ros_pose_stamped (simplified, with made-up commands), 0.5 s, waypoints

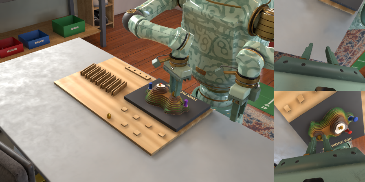R 427 100 106, 0 0 -100, -15 -99 0, 22. L 397 355 144, 0 0 -100, -98 -18 0, 44. Base. Camera 1154 757 755, -53 -64 -56, -78 62 3
right_pose: {position: {x: 0.4267, y: 0.1003, z: 0.1057}, orientation: {x: 0.997, y: -0.077, z: -0.002, w: 0.001}}
right_gripper: {position: 0.0219}
left_pose: {position: {x: 0.3966, y: 0.3549, z: 0.1436}, orientation: {x: 0.767, y: -0.641, z: -0.001, w: 0.001}}
left_gripper: {position: 0.0438}
base: {forward: 0.0000, left: 0.0000, turn_left: 0.000}

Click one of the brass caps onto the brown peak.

right_pose: {position: {x: 0.4266, y: 0.0984, z: 0.1133}, orientation: {x: 0.997, y: -0.077, z: -0.002, w: 0.001}}
left_pose: {position: {x: 0.3967, y: 0.3547, z: 0.1441}, orientation: {x: 0.767, y: -0.641, z: 0.000, w: 0.000}}
